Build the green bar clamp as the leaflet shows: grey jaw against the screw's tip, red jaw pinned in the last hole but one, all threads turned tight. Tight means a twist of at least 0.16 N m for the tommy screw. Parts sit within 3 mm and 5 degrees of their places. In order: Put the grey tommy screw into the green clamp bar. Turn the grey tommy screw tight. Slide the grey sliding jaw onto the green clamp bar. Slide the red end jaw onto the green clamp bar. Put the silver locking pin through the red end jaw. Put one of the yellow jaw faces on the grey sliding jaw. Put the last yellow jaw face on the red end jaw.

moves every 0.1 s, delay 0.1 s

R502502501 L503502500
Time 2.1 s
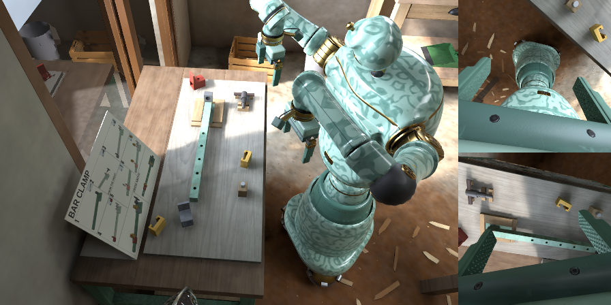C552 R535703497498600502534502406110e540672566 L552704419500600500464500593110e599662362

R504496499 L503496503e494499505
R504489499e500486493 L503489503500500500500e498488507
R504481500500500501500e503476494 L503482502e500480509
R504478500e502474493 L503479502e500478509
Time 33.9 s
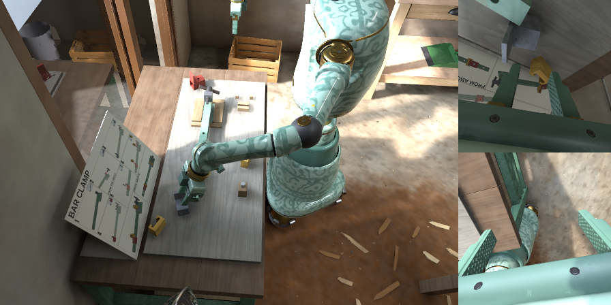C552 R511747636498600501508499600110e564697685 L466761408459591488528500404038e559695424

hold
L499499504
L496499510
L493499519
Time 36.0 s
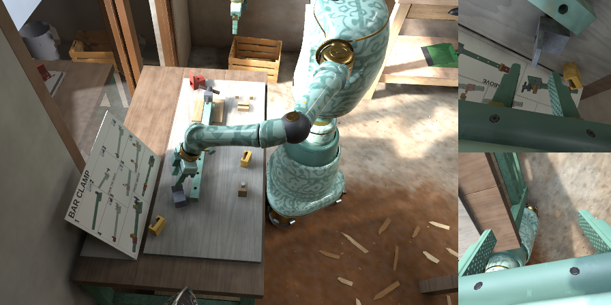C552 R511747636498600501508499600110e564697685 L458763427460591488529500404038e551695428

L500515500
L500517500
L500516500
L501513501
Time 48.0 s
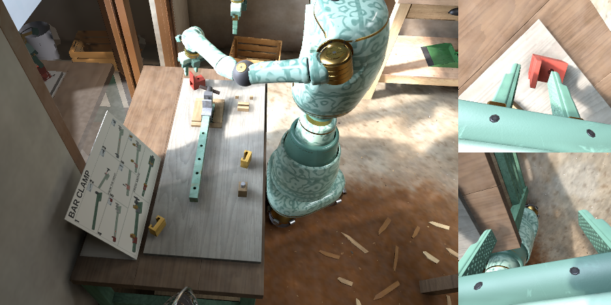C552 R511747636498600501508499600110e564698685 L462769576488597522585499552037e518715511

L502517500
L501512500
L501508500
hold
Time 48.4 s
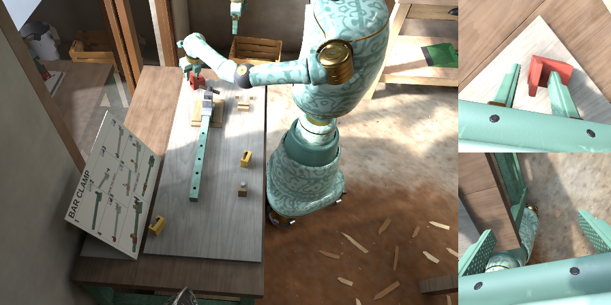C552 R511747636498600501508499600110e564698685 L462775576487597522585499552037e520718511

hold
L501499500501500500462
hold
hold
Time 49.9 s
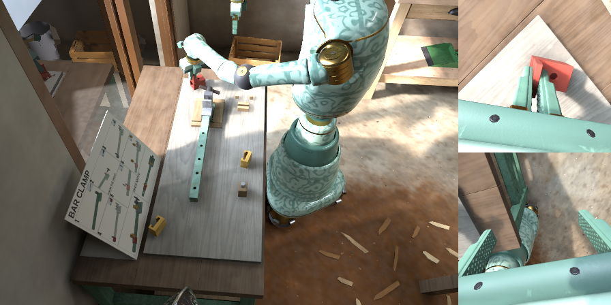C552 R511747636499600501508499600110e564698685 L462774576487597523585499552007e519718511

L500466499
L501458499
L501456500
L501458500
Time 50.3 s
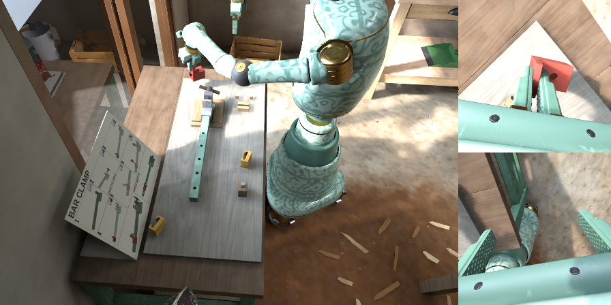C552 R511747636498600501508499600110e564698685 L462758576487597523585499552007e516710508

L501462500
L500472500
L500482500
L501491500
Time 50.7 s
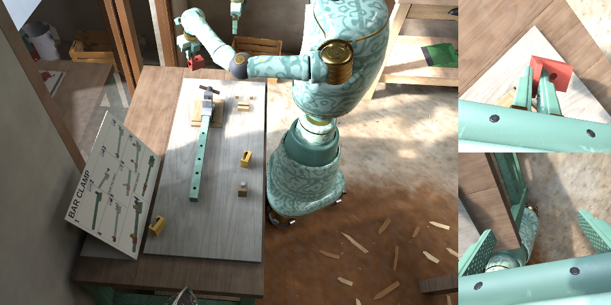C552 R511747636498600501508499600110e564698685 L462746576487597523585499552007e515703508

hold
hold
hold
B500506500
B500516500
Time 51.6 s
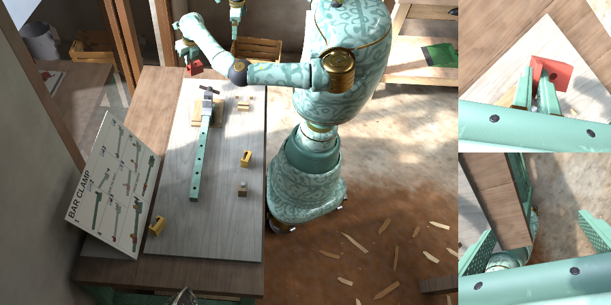C552 R510747620498600501508499600110e563698668 L461746560487597523585499552007e514703491

B499558499
B499561500
B499560500
B499557500
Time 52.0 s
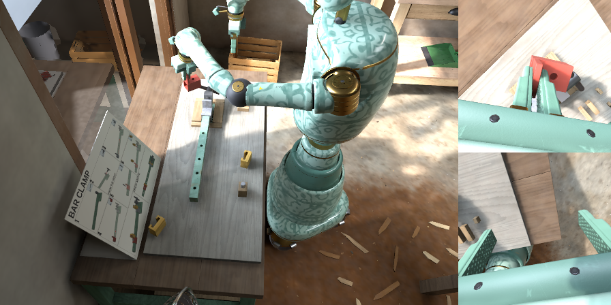C552 R509747591499600501508499600110e562698643 L460746531487596523585499552007e513703466

B500552500
B500545500
B499536500
B499526500
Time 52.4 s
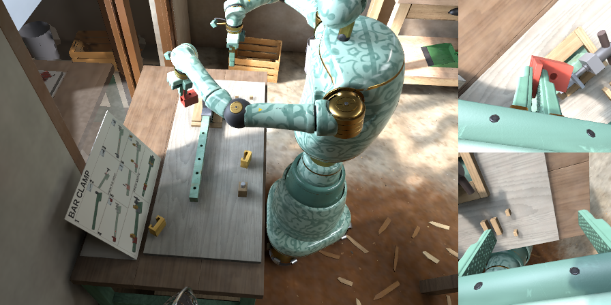C552 R507747575499600501508499600110e561698623 L459746514487596523585499552007e512703446

R501500502500500500500 B500515500
hold
hold
hold
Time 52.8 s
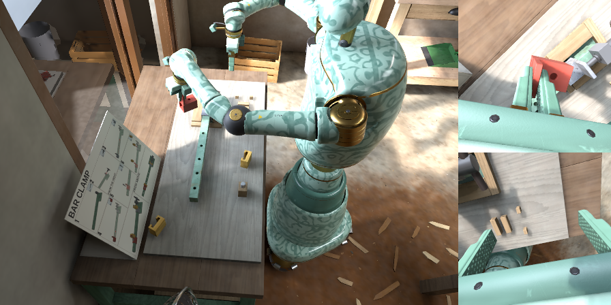C552 R507748571499600501508499600110e560698619 L459746511487597523585499552007e512703442

hold
hold
hold
hold
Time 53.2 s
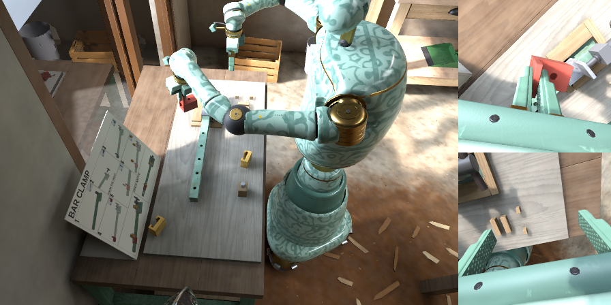C552 R507747571499600501508499600110e560698619 L459746511487597523585499552007e512703443

hold
hold
L502499493500504500500
L503500486500509500500
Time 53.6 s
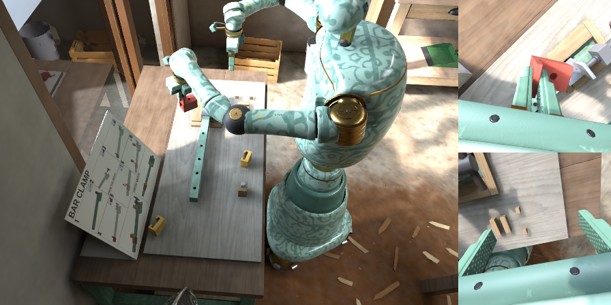C552 R507748571499600501508499600110e560698620 L459746509488597523587499549007e511703441

L505502474500516500500
L506503463500523500500
L507504456501527499500
L508504454500529499500
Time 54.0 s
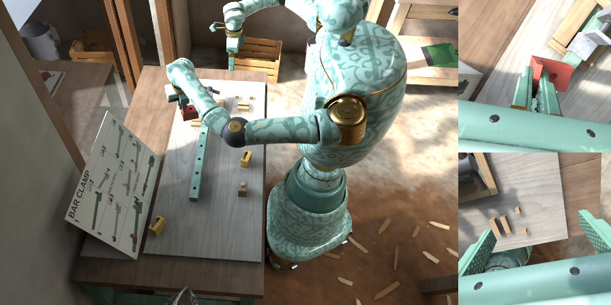C552 R507747571499600501508499600110e560698620 L461747496495596526598500521007e511705427

L509505453500530499500
L509504453500530500500
L508504452500529500500
L508504452500530499500
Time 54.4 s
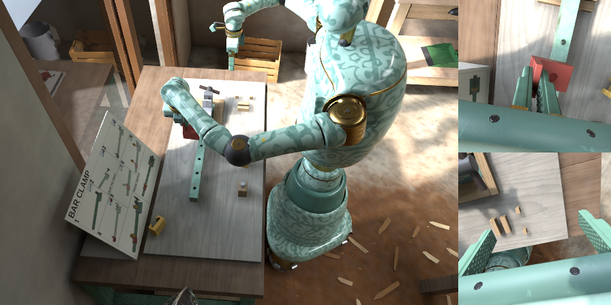C552 R507747571499600501508499600110e560698620 L465750473507596526596500472007e513704410

L508505452500530499500
L508504452500530500500
L508504452500529500500
L508504451500529499500
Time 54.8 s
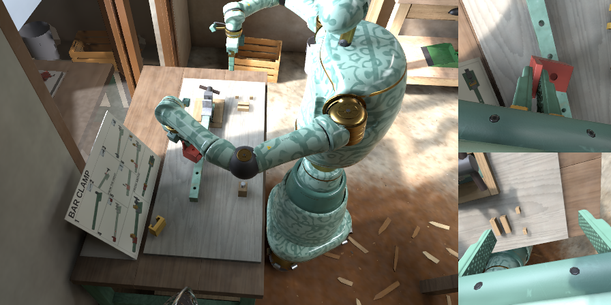C552 R507747571499600501508499600110e560698620 L468753453517596521574501433007e517701399

L507503451500530499500
L507504451500530499500
L506504452500529500500
L507504451500529500500
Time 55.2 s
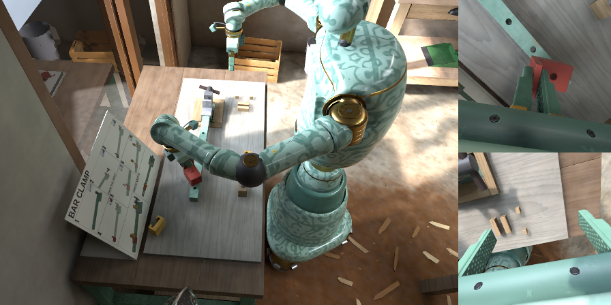C552 R507747571499600501508499600110e560698620 L470755434524596513543501410007e520697391

L506504451500530500500
L506505453500529499500
L505508461500524499500
L504513471500517500500
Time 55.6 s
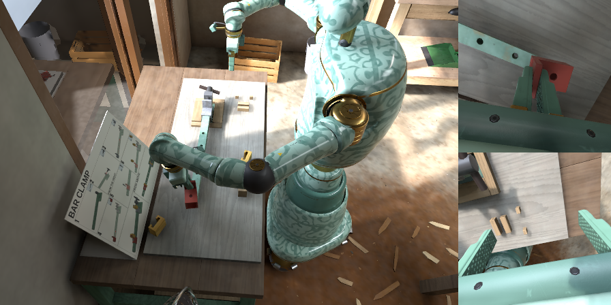C552 R507747571499600501508499600110e560698620 L473759415527596503503502400007e524694384

L502518483499510500500
L501521494499504500500
L501518503
L501512508
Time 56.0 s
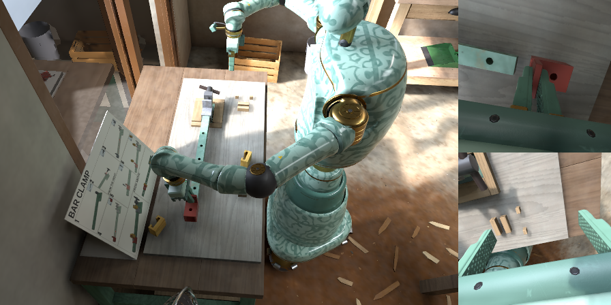C552 R507747571499600501508499600110e560698620 L473768411527596500494502400007e524698384

L501506508
L501502506
hold
hold
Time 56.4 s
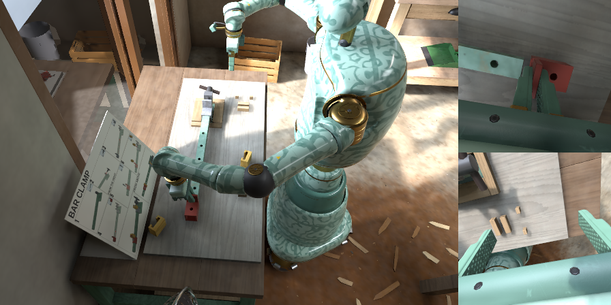C552 R507747571499600501508499600110e560698620 L473770414527596500494502400007e524700385

hold
L501498502499501500500
L501498505499501501500
L501498508499500501500
L501498510
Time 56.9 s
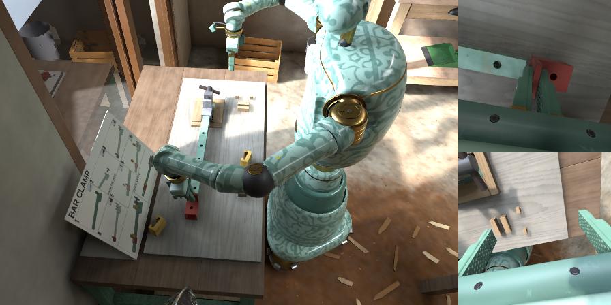C552 R507747571499600501508499600110e560698620 L474770416526596499494501400007e524700386

L501498514499500500500
L502498520
L503498530
L504498539
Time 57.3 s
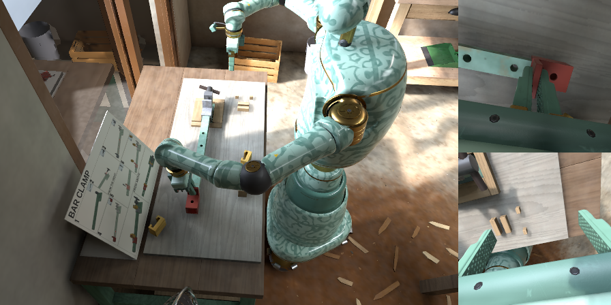C552 R507747571499600501508499600110e560698620 L474770425526596499494500400007e521700390

L504497543
L504497544
L504498540
L503498534e493508520
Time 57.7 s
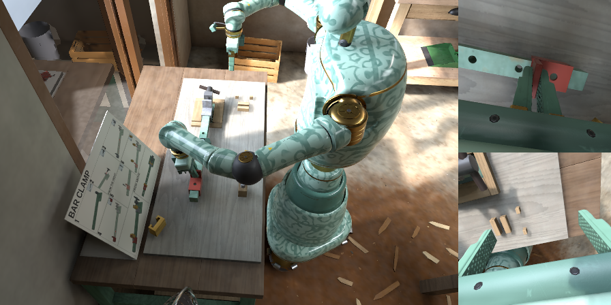C552 R507747571499600501508499600110e560698620 L475770443527596499494500400007e517701399

L502498525e496506514
L502498516e497501510
L501498509
L501498505
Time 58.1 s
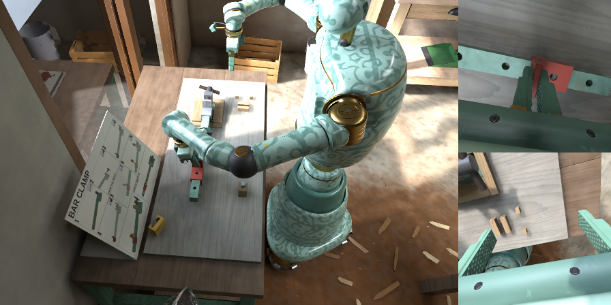C552 R507747571499600501508499600110e560697619 L476770451527596499494501400007e515703404

L501498503
hold
hold
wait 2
L500498498
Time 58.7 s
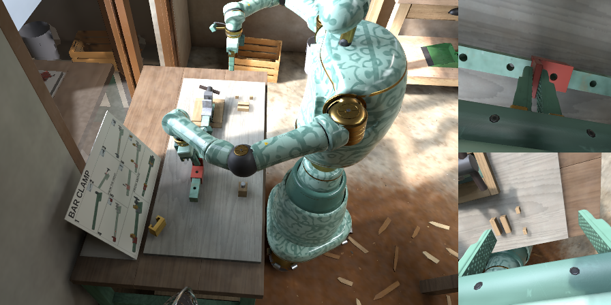C552 R507747571499600501508499600110e560697620 L476770452527596499494501400007e515703404

hold
hold
L501498499
hold
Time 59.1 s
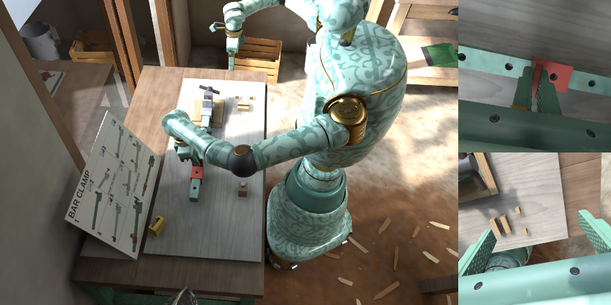C552 R507747571499600501508499600110e560697620 L476770451527596499494501400007e515703404

hold
L500498501
L500498502
L501498502
hold
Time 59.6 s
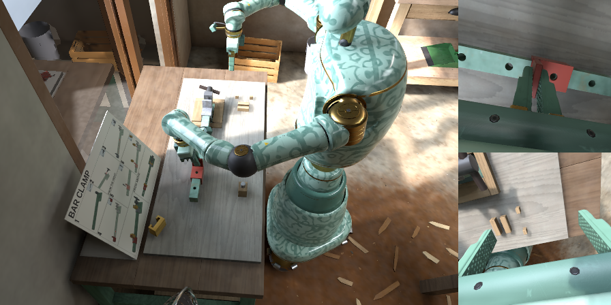C552 R507747571499600501508499600110e560697620 L476770452527596499494500400007e515703404

hold
hold
L501499500500500500517
hold
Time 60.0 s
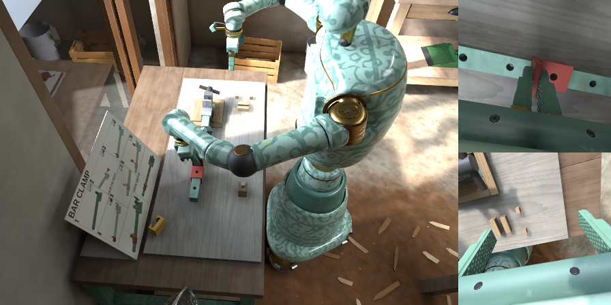C552 R507747571499600501508499600110e560697620 L476770452526596499494501400024e515703404

L501500500
L500499500499500500500
L500493500
L501485500
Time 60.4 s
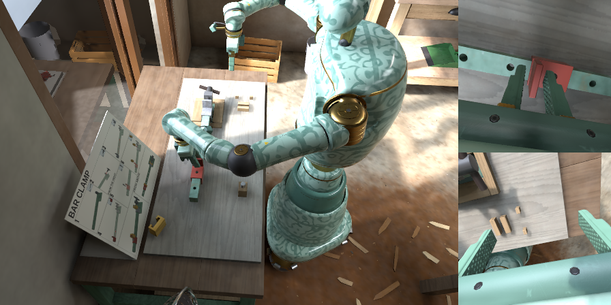C552 R507747571499600501508499600110e560697620 L476769452527596498494500400024e515702404

L501475500
L502467500500501500500
L505468498501504501500
L511476495501508501515
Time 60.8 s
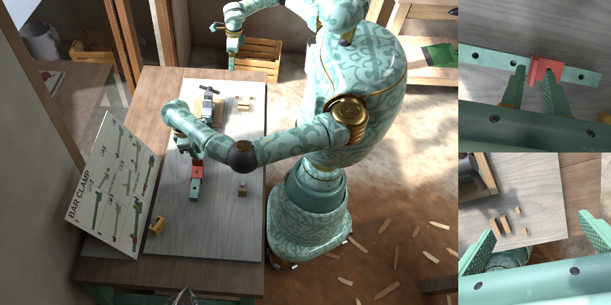C552 R507747571499600501508499600110e560697619 L478755451525597498489501401026e515695402

L521491489502517503500
L531505484504525504500
L536512482505529505500
L538513482505530505500
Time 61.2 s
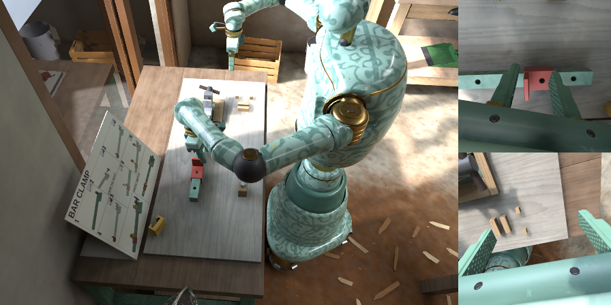C552 R507747571499600501508499600110e561697620 L491757445516599495454504411039e521694389

L538514483504530505500
L537514483504530505500
L537514483505530505500
L537513483505529505500
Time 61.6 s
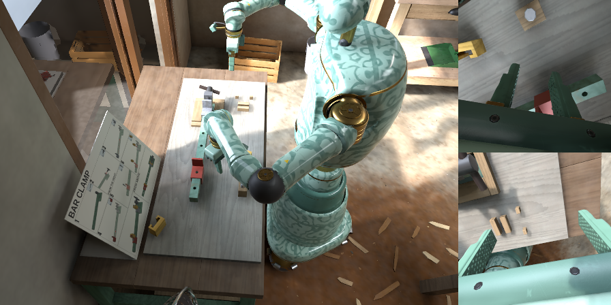C552 R507747571499600501508499600110e561697620 L504763439507600496423503436039e532696375

L537513484504529504500
L533513486504526504500
L520508492503516502500
L508502497
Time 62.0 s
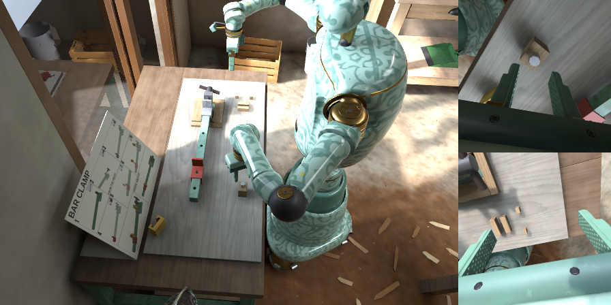C552 R507747571499600501508499600110e561697620 L517768433500600501405500467039e543697366

hold
hold
hold
hold
L499500499
